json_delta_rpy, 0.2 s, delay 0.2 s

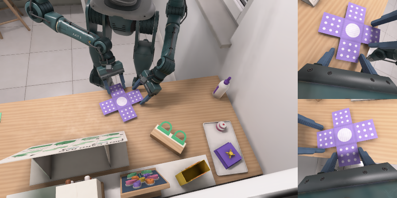R 301 49 26, 44 34 -83, 62 -78 1, 66. L 307 159 19, 30 -46 -84, -79 -61 5, 77. Base. Camera 770 231 812, -49 -2 -87, -19 98 8

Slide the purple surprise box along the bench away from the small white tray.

{"right": {"position": {"x": 0.0, "y": -0.3, "z": 0.1}, "grip": 0.55}, "left": {"grip": 0.59}}
